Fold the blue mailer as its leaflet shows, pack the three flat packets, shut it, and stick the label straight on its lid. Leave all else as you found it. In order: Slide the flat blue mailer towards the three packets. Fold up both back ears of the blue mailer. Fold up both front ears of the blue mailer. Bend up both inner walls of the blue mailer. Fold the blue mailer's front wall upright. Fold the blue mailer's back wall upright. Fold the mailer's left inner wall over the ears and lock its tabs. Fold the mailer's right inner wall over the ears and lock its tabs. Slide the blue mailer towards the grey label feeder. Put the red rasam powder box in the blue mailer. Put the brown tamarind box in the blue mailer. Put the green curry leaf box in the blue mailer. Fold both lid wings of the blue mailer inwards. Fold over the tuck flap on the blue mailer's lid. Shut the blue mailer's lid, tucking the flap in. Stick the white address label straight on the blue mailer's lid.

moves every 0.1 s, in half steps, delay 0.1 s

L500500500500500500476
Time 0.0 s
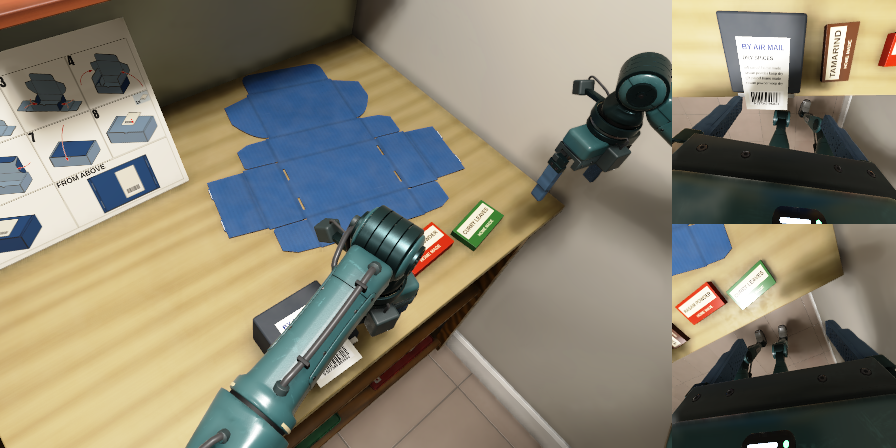C553 R617647389501600500590499544110e676620354 L527655322500600500589500545110e488609259

R475506504501496502500e488490508 L497500521500496500500
R436516510501490502500e466474522 L495500556503492501460
R402526518504488503500e442460532 L490502588504488503466
R386532522504486503500e420466527 L488504605504488503460
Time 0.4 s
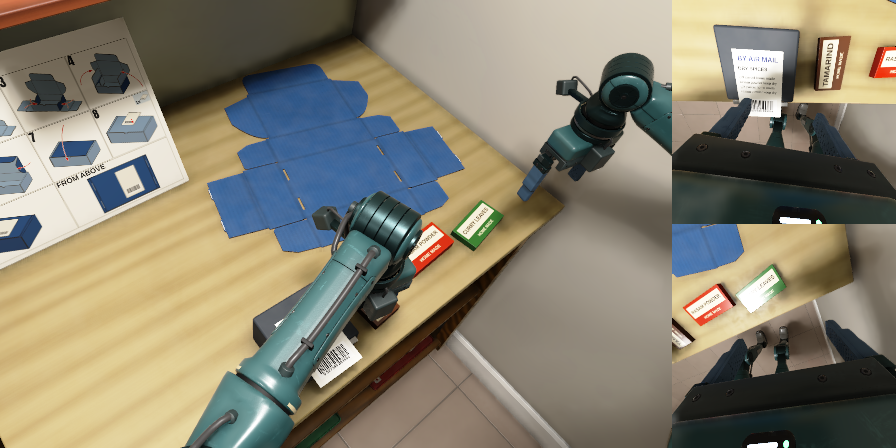C553 R608649390500600500588500548110e673618356 L526655330499600501587500549082e489610262

R381532522504486503500 L488504609504488503460
R380532520504486503500 L492508605504486503460
R388530518504486504500 L497514596504486503466
R401526516504486504500 L501520582506486504500
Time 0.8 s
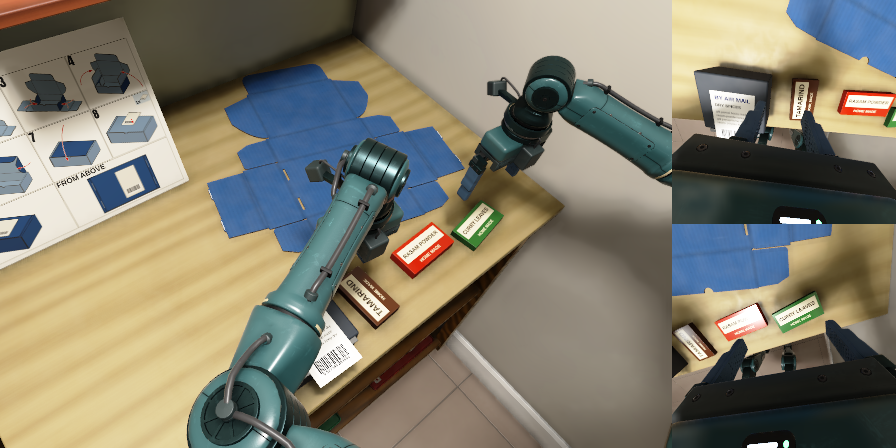C553 R584656395499600502583500556110e654613360 L524656351498600502582500557046e497610278

R420522514504486504500 L502520566506488504500
R436518510504486504500 L502520553504488503500
R459512507504490503500 L502514535504490503500
R481504503 L501506515
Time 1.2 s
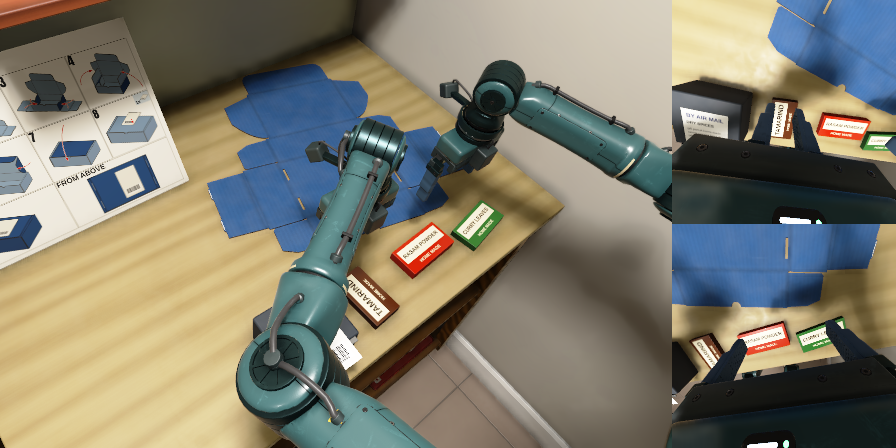C553 R569660398496600505577500564110e637611357 L525660364496600504577500564025e506610289

R496500500
hold
hold
R500506500 L500506500
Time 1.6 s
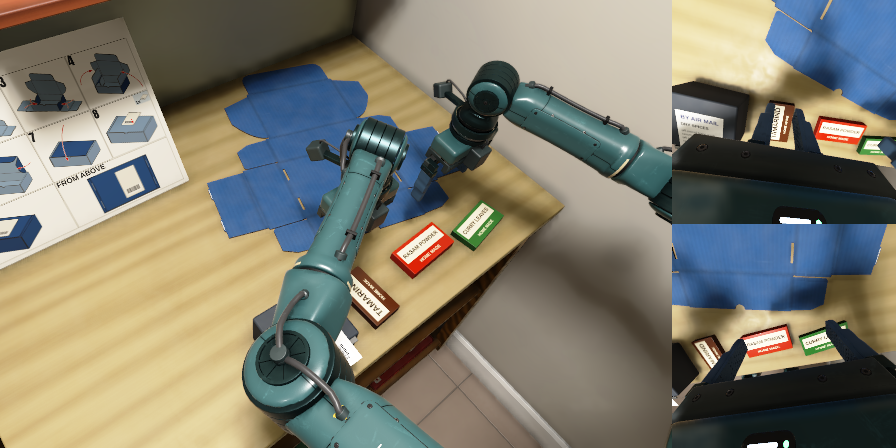C553 R568660398496600505576500565110e635610357 L525661365495600505576500565025e507610290

R500518500e501516502 L500518500e498514501
R500536500e501534502 L500534500e498532501
R501550502e501546502 L500548500e500546500
R500556500e499550498 L500554500e502550499
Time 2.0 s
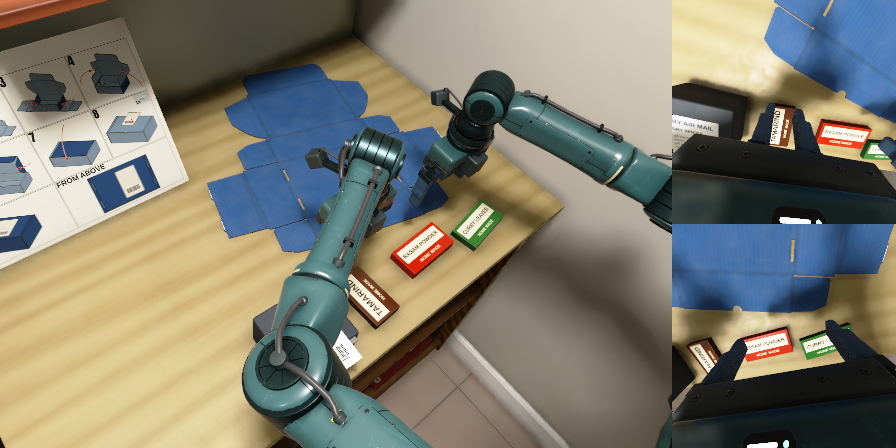C553 R568666398496600505576500565110e635613357 L525666365495600505576500565025e507613290

R500552500e499548498 L500554500e502548499
R500544500e500546500 L500546500e500544500
R500536500e501542502 L500538500e498540501
R500528500e502536504 L500528500e498536501
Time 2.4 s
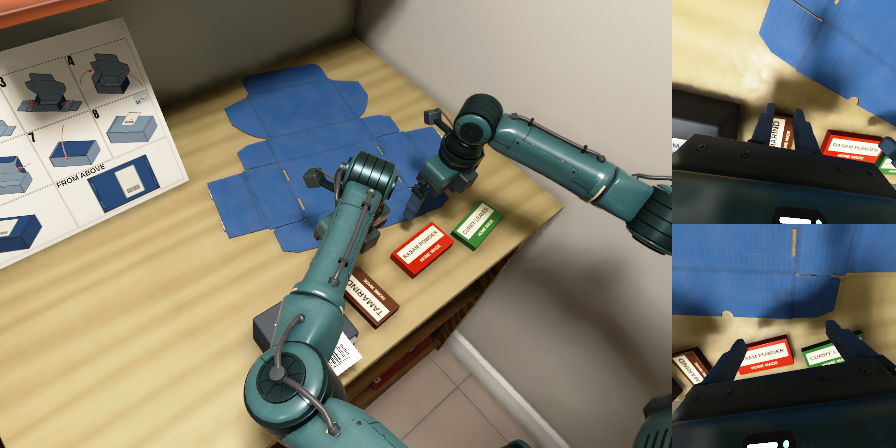C553 R568676398496600505576500565110e635623357 L525676365495600505576500565025e507623290

hold
hold
hold
hold
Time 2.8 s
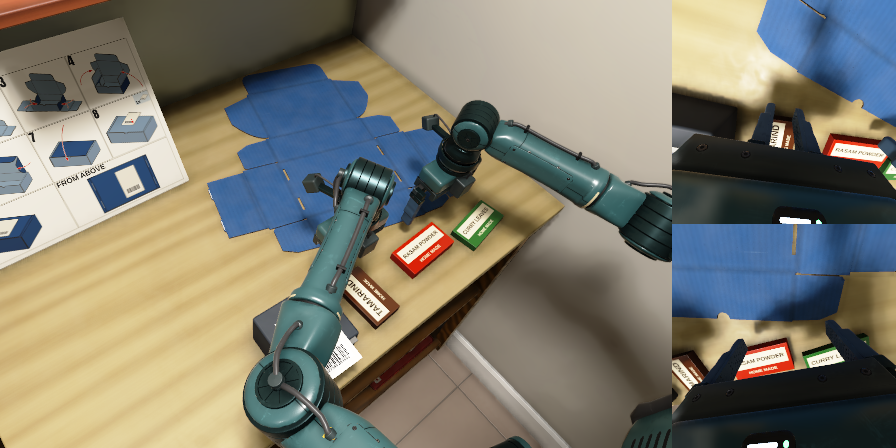C553 R568678398496600506576500565110e635628357 L525679365495600505576500565025e507628290

hold
R510530502 L504522500
R519554502 L510542497
R521552498 L512542492
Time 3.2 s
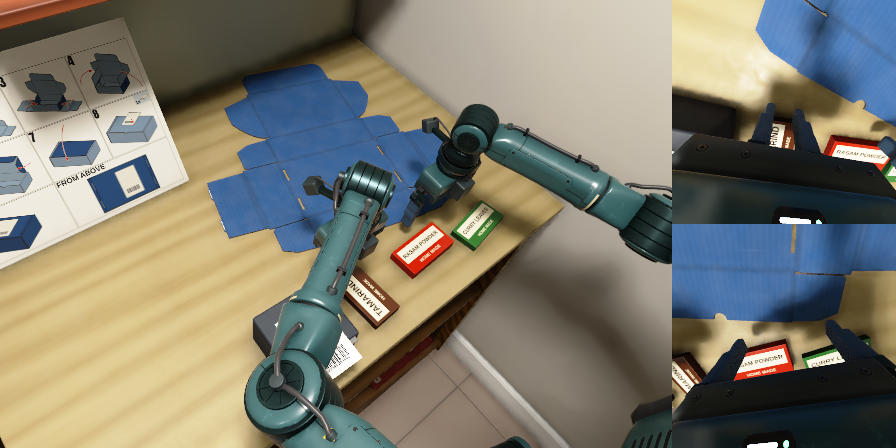C553 R569682398496600505576500565110e635629357 L525682365495600505576500565025e507628290

R517526489 L512522487
R520508477 L515508481
R527502469 L520502477
R532500466 L522502473499500498500
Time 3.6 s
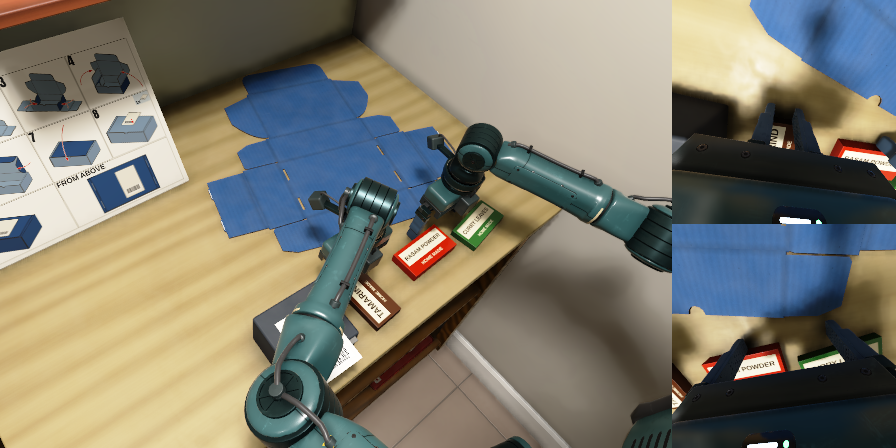C553 R573687395496600506576500565110e641634356 L528686362495600506576500565025e507632288

R533500463 L522502473
R531500464 L523500475
R530500467 L520500477
R519500479 L512500485
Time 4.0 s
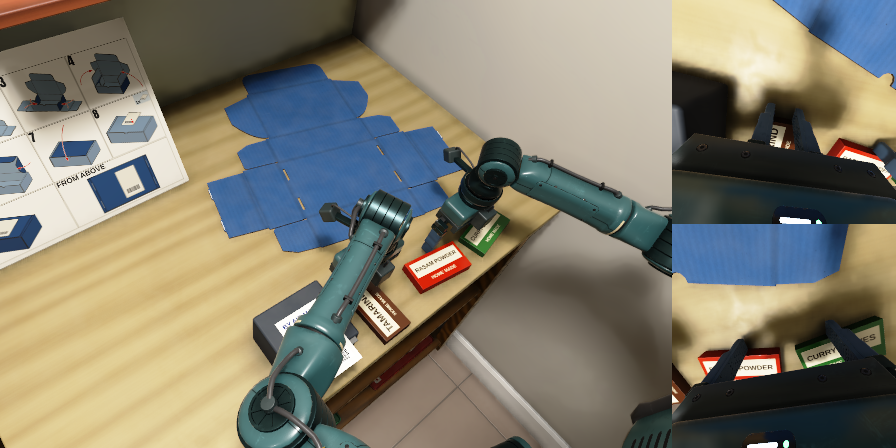C553 R580687388495600505576500565110e650638356 L533686357496600505576500565025e506633285

R502498495 L502498499500502500500
R480488519500506504500 L491488531504508500500
R463480539502514508500 L480480562509514500500
R447476556504518512500 L473478588511516499500
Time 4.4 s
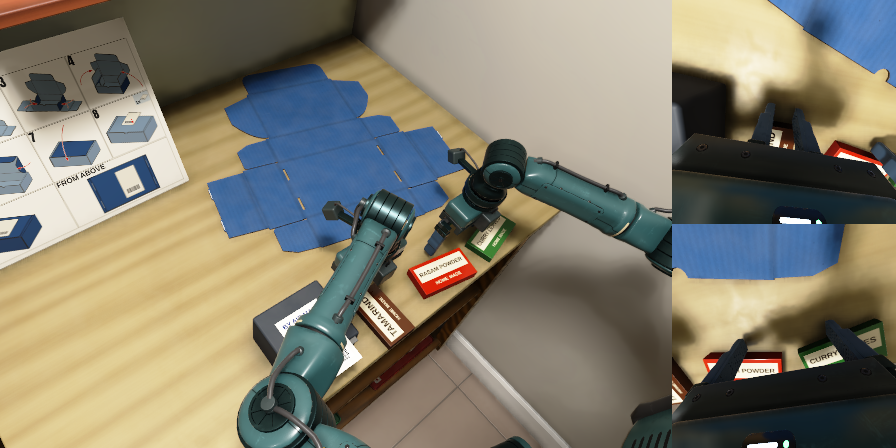C553 R579686388494600506578501563110e652639356 L532684360496600507578499562025e506633285

R438480563504518512500 L468482601511516499500
R438490563503518510500 L468494601511518499500
R444502557503518510500 L472506590511518499500
R455510548505518511500 L477512574513518500500
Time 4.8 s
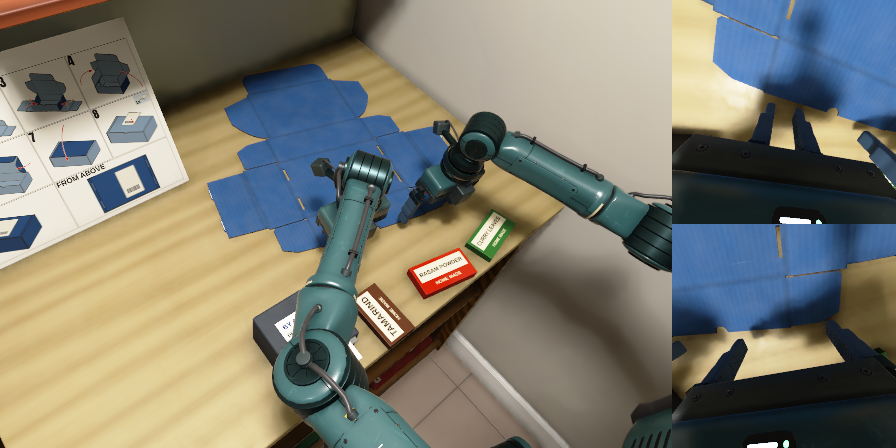C553 R567683401488599509585506552110e639633356 L526682379499599514585494552025e514628296

R463510539505518511500 L481510559512516501500
R480506522 L488506533507510501500
hold
hold
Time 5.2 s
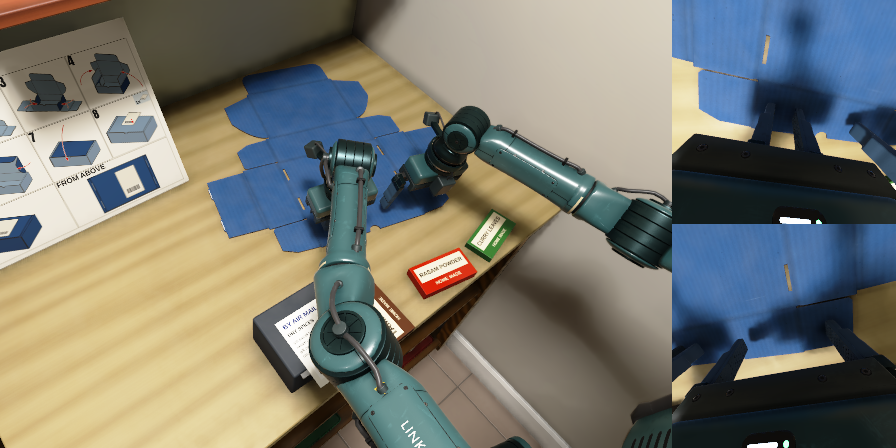C553 R561684407483598512589510544110e630629354 L523684389501598520590490543025e523625303

R500500500 L500500500
L500504500
R498506501 L498514501
R498512501 L496526502
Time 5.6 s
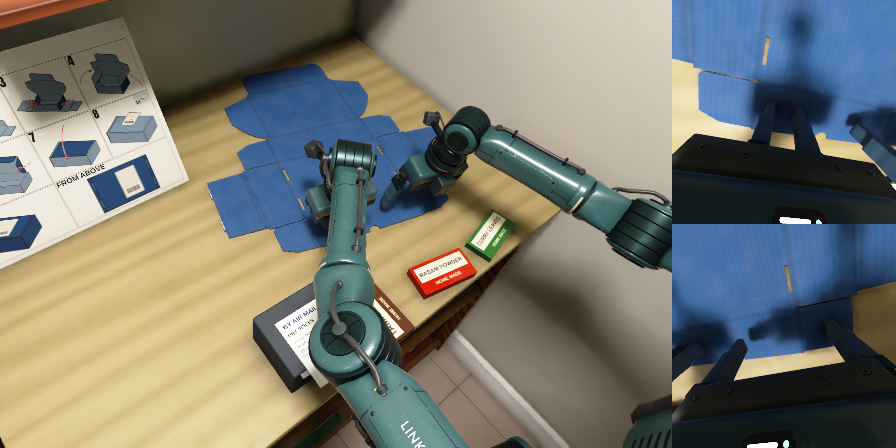C553 R561684407483598513589510544110e630629354 L523684389500598521590491543025e523625303

R500514500 L496526502
R502512499 L498526496
R506510490500498500500 L507526483500498500500
R515508477500496500500 L519526466499494498500e458526465
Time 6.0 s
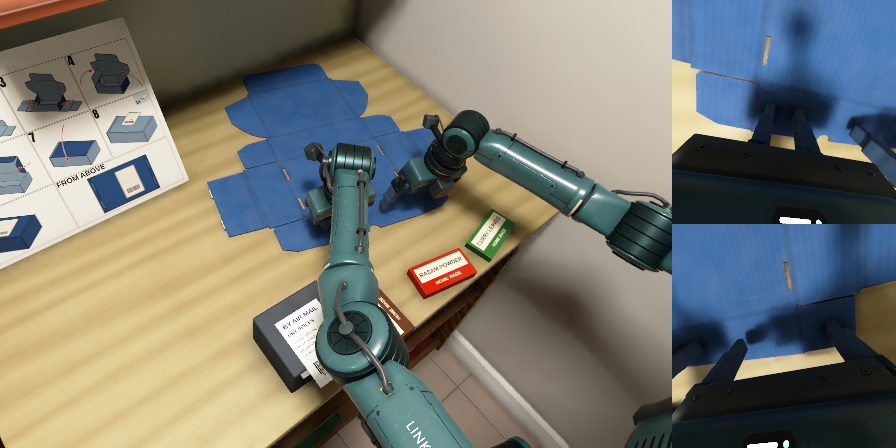C553 R561686407483598513589510544110e629630354 L523686390499598522590491543025e524625303

R526508462498494501500e559530511 L529526447498492496500
R529508456498492501500 L536526435498490496500
R531508451497490499500 L540526428496490497500
R531506451498490501500 L539526431496490496500
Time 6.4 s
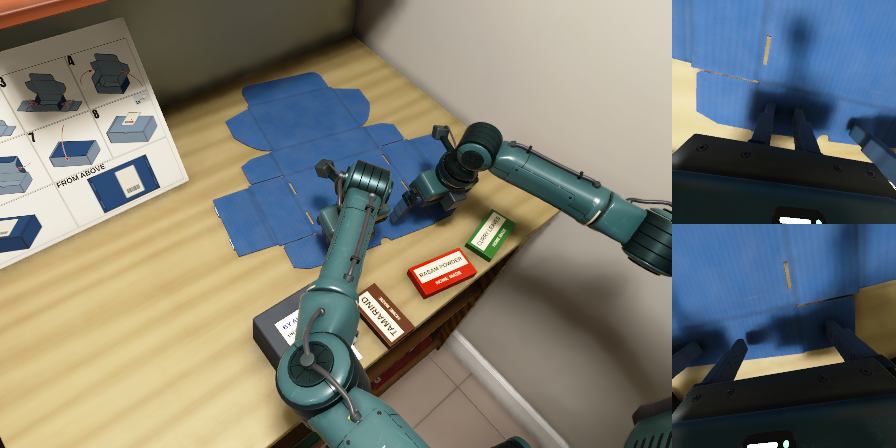C553 R566686399482598513587509549110e639635355 L528685380498597523587491548025e514629296

R528506457496492502500 L535526440496490496500
R521504467496494502500 L527524451496492496500
R511494481 L517512467
R507478496497498499467 L503498483496500496507
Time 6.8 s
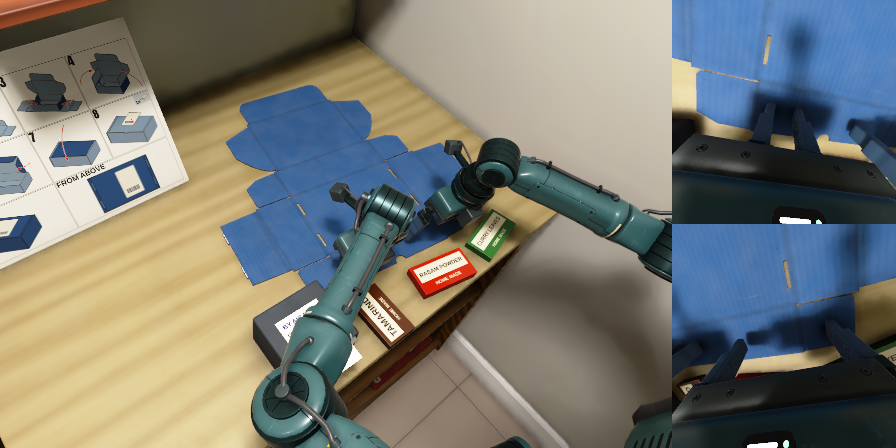C553 R571686391482598512584509553110e649639355 L534686370497597522584491553025e509633288

R522460518494496496500 L479478495491508496500
R546452537487494493460 L453460497487516493509
R570466554484494490460 L431462497485522492500
R578484561486494489460 L419478496482522491500
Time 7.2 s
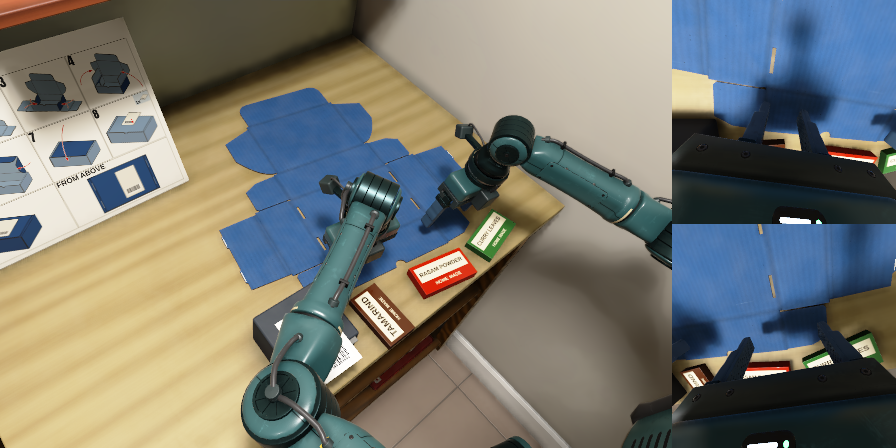C553 R577678396485599505583510555085e651636358 L529680368502599516588491547039e506631288

R574496559486494489460 L424490496483522493500
R559498546487494491500 L440492497486522494500
R533498526491496496500 L465496497491514496500
R512500510496498497500 L487498500
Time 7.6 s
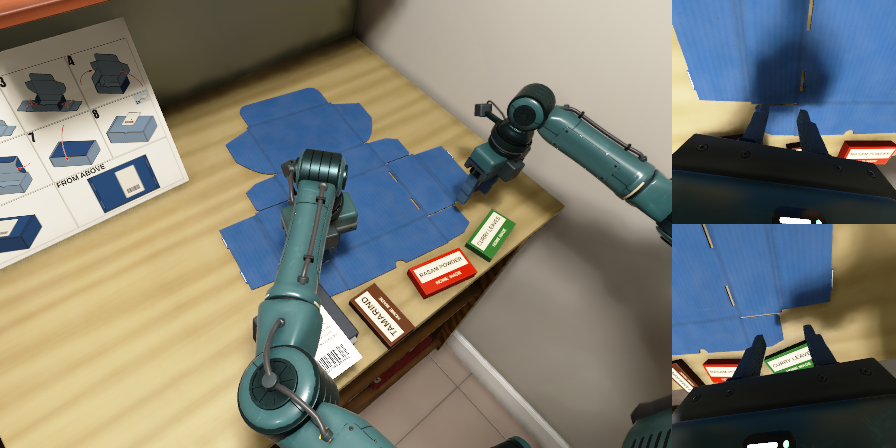C553 R591677407491599495581510557049e653630361 L514678368509600504594490534039e506625290

R501500502
hold
hold
hold
R500502500
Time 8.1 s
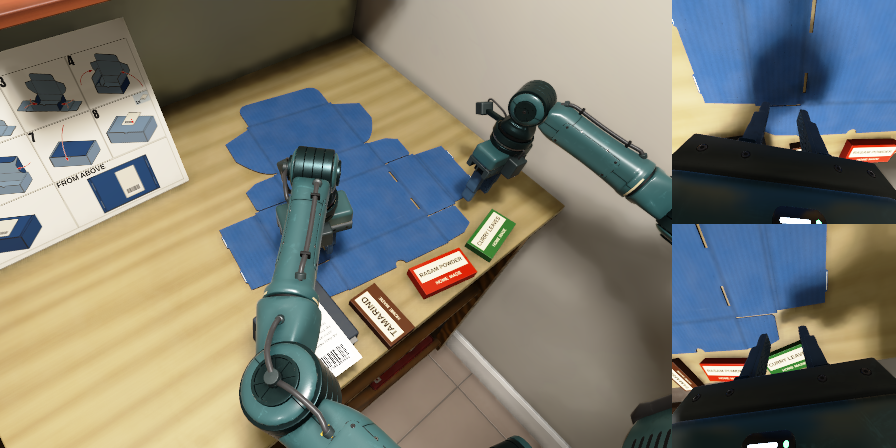C553 R592677407492599494581510558040e652629361 L514678368509600503594490533039e506625291

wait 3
B504500501
B515498505
B531497510
B545495515
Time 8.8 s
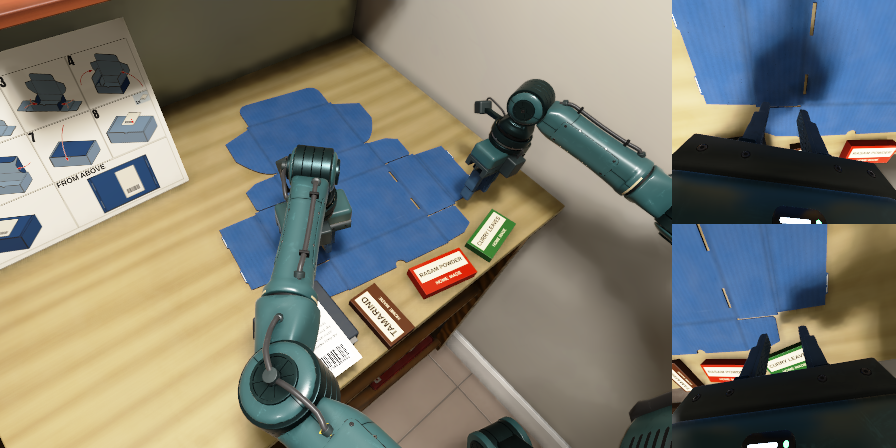C553 R591677409492599494581510558040e651629363 L513677369509600504594490534039e505625292

B554495518
B557494519
B554495518
B544496514
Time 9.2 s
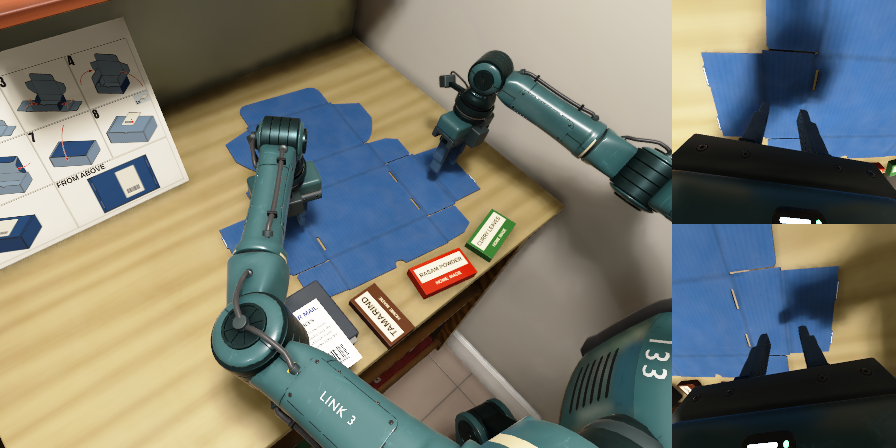C553 R575677427492599494578510562040e638629384 L500678383509600504592490538039e496625306

B529497510
hold
hold
hold
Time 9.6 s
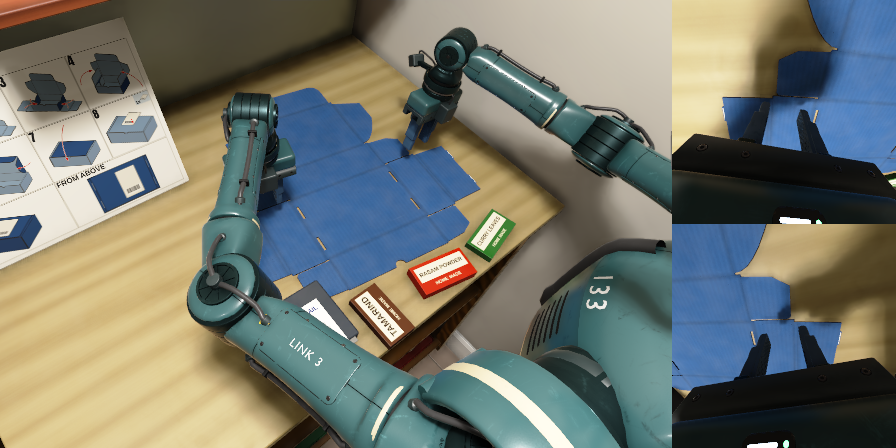C553 R565678439493599493576510564040e629629398 L490678393509600504591490541039e489625315

R488518513 L488516517 B502500500
R478540527 L474534533
R479546524 L477542534500502500500
R489540514502502499500 L487536518501502502500
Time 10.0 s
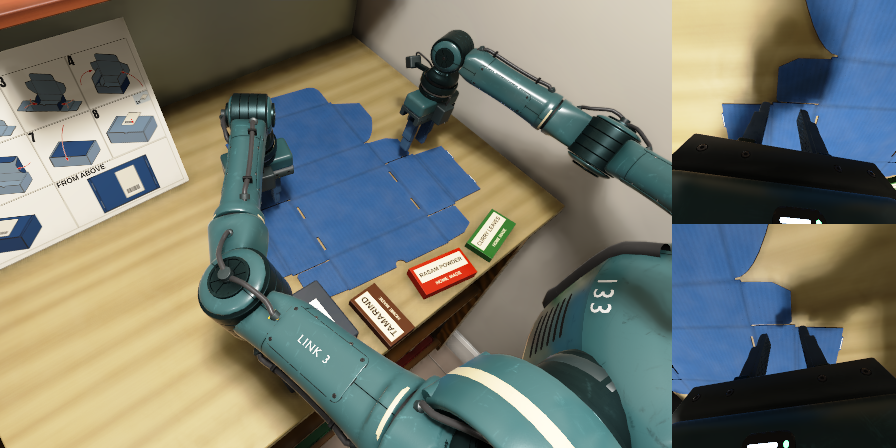C553 R563681441492599493576510564040e625628397 L488681396509599504591490541039e493624319

R496528506 L495526507
R498524501 L497524504
R500514500
hold
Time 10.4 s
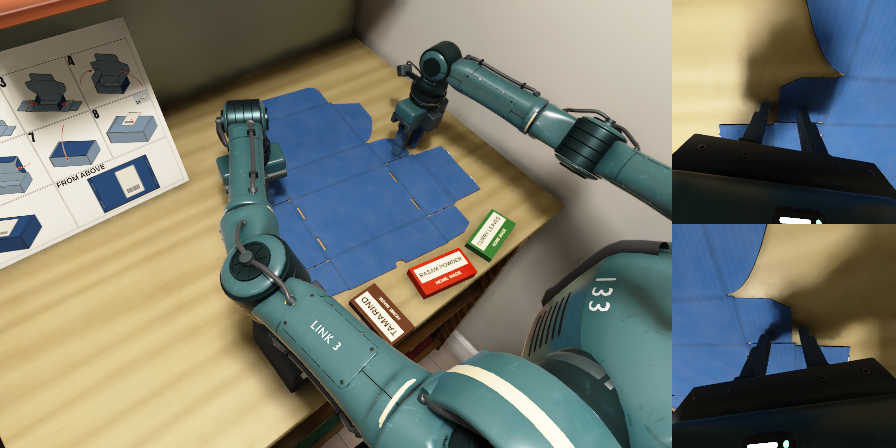C553 R562687443493600494576509564040e620629395 L487686398509600504591490541039e497625323

L501514502500502500500
hold
hold
R492500497 L513506504
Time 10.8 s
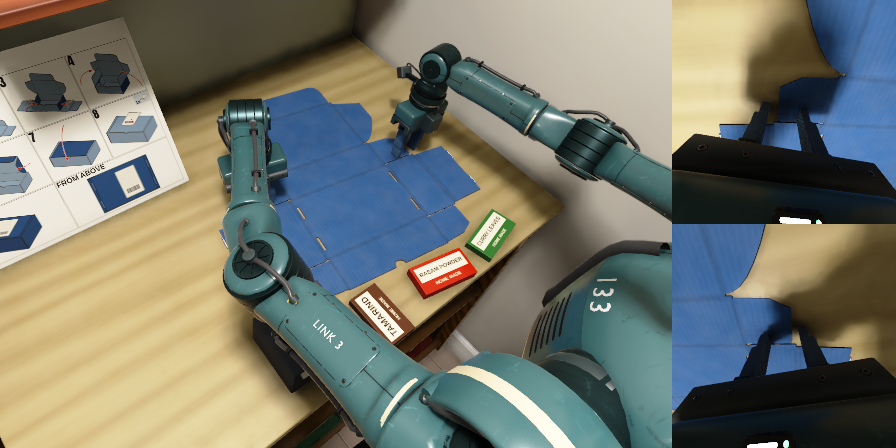C553 R562688443493600494576509564040e620629395 L487686398507600503591492540039e497625323

R487498491 L523500506
R486498489 L526498507
R495498494501500502500 L515498504504500498500
R496496497505502506500 L508496503510500502500
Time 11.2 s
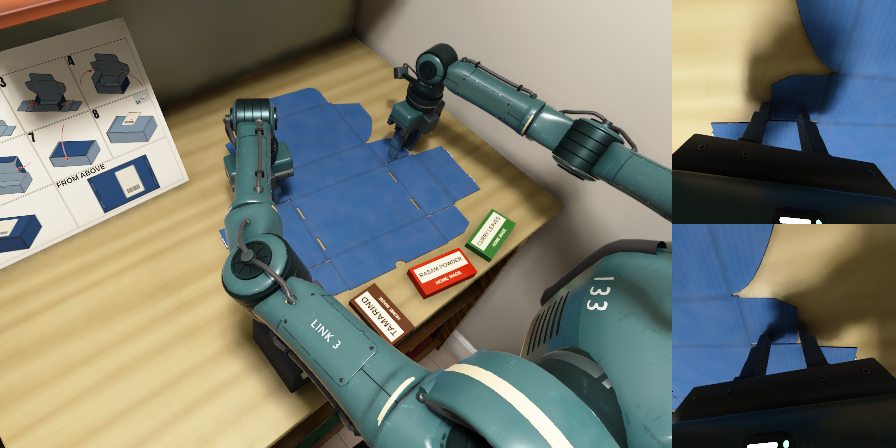C553 R560688442493600494577509564041e620629395 L489686399507600503591492540039e497625323

R495494498513502512500 L506492504517500503500
R501494502516502514500 L503492501521498505500
R500492500516502514500 L501492502521496507500
R498490501516506514500 L503494501520494508500
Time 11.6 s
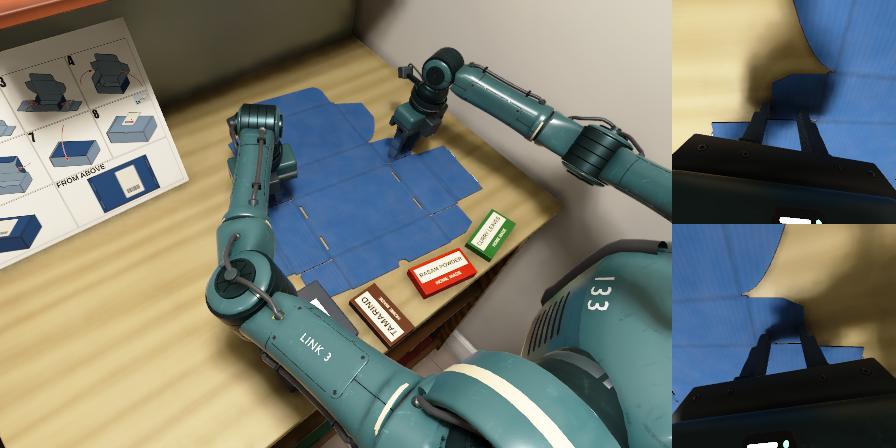C553 R559687441486599502577509564040e627633395 L490685399504599513591491540039e492628317

R496490502516510514500 L501490502520490508500
R496490502514518511500 L502490504517484507500
R496490502511522508500 L501490506512478505500
R495490503506524504500 L501490506506476504500e497496499
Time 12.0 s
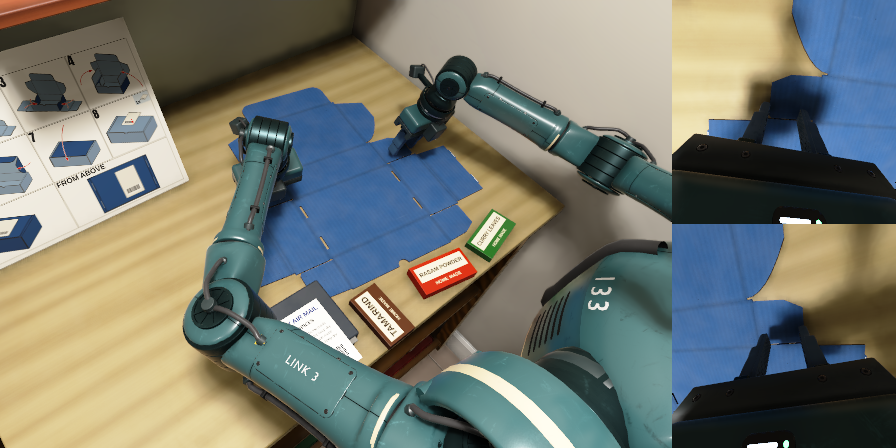C553 R559685442478597514580510559040e635637395 L490683400497596526589491545039e488631310

R496488504501524502500 L501486506503476501500e499490507
R492480502496518504500 L502478508502482495500
R490472498492512506500 L506472508502488490500
R486466494487502509500 L513468512501498484500
